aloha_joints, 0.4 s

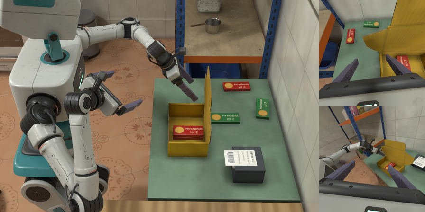R joints 53 48 9 140 -72 90 45, 321 -128 1210, 42 80 -43, 70 -59 -41, 128. L joints 78 39 -73 110 -130 92 71, 571 171 968, 58 7 -81, 11 -99 -2, 108. Torso joints 341. Base. Camera 466 -1223 2083, -2 76 -66, 100 1 -1
[1.361, 0.677, -1.276, 1.922, -2.277, 1.604, 1.236, 0.84, 0.918, 0.841, 0.161, 2.447, -1.249, 1.575, 0.789, 1.00, 0.341, 0.000, 0.000, 0.000]

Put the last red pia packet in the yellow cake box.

[1.275, 0.931, -1.212, 1.863, -2.173, 1.338, 0.956, 0.84, 0.918, 0.841, 0.161, 2.446, -1.250, 1.576, 0.789, 1.00, 0.341, 0.000, 0.000, 0.000]
